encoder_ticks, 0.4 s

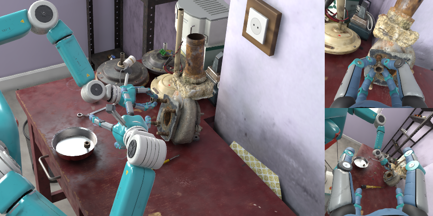R joints 32 54 22 117 -57 85 -102, 372 -269 376, 16 94 -29, 96 -23 -19, 126, tips 0 -73 123, 72 0 123, 0 72 123, -72 0 123. L joints 102 29 -121 91 4 -56 -62, 652 60 130, 93 -23 -30, 21 -33 92, 19, tips 0 16 123, 17 0 123, 0 -16 123, -16 0 124. Torso joints 373. Camera -99 -1242 1227, 41 68 -60, 87 -49 5
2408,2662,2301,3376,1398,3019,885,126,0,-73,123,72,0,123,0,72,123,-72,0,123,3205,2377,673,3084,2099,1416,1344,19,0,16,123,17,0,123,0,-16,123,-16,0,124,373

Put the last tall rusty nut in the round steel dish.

2408,2662,2302,3376,1399,3019,885,126,0,-73,123,72,0,123,0,72,123,-72,0,123,3092,2429,840,3091,2082,1404,1572,2,0,2,117,-1,0,115,0,0,115,-2,0,115,373
